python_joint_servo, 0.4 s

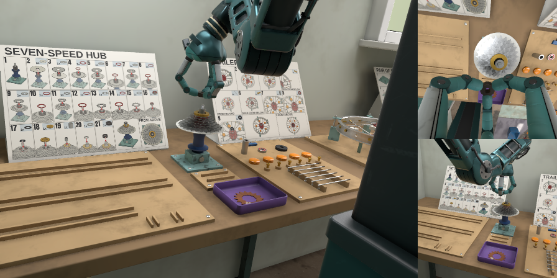R joints 26 33 83 43 -110 107, 532 -139 187, 0 0 -100, -43 -90 0, 19, tips 0 -18 135, 16 9 135, -16 9 135. Torso joints 776. Base. Camera -198 317 367, 79 -53 -32, -52 -84 11
arm.servo_j([0.449, 0.580, 1.440, 0.750, -1.911, 1.868])
arm.gripper.move(0.019)
arm.move_thumb(0.000, -0.018, 0.135)
arm.move_index(0.016, 0.009, 0.135)
arm.move_middle(-0.016, 0.009, 0.135)
torso.move(0.776)
base.move(0.000, 0.000, 0.000)

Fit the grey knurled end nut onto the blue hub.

arm.servo_j([0.455, 0.765, 1.056, 0.725, -1.958, 1.503])
arm.gripper.move(0.004)
arm.move_thumb(0.000, -0.013, 0.132)
arm.move_index(0.008, 0.005, 0.130)
arm.move_middle(-0.008, 0.005, 0.130)
